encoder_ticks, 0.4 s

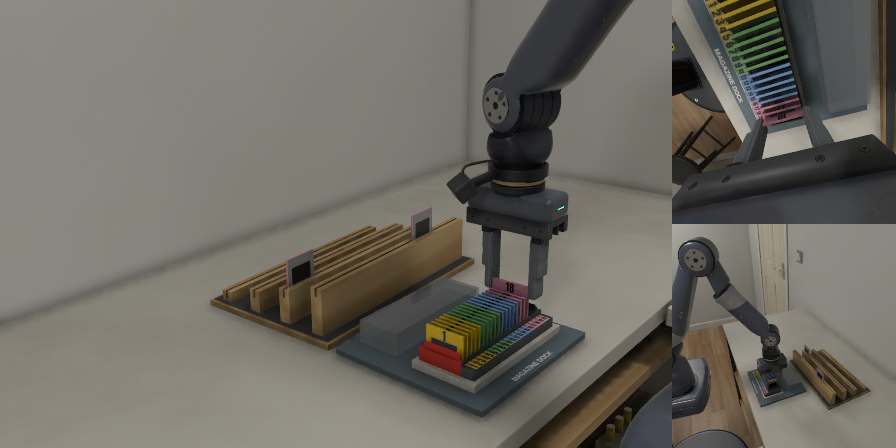R joints 8 38 104 0 39 -107, 439 -55 74, -1 0 -100, 99 15 -1, 49. Torso joints 540. Base. Camera -107 641 458, 75 -58 -33, -62 -78 -3
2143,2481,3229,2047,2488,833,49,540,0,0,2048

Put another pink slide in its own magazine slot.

2143,2504,3230,2047,2463,834,44,539,0,0,2048
